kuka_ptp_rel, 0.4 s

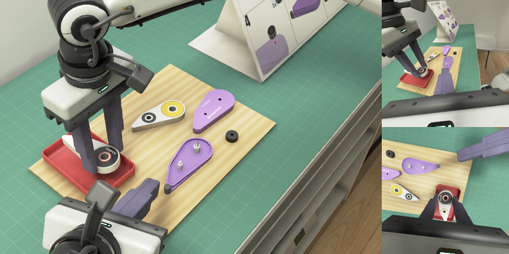R joints 106 12 -114 55 -65 83 62, 591 -112 63, 0 0 -100, 39 92 0, 45. L joints 79 36 -84 89 -48 49 -62, 490 -44 97, -6 -87 -49, -100 7 0, 0. Torso joints 302. Base. Camera 346 326 652, 16 -66 -73, -97 -26 3

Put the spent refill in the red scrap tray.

R: PTP_REL {A1 -1.07, A2 -1.90, A3 -0.15, A4 -3.28, A5 0.18, A6 0.25, A7 1.33}
R: GRIP(35.4)
L: GRIP(0.1)
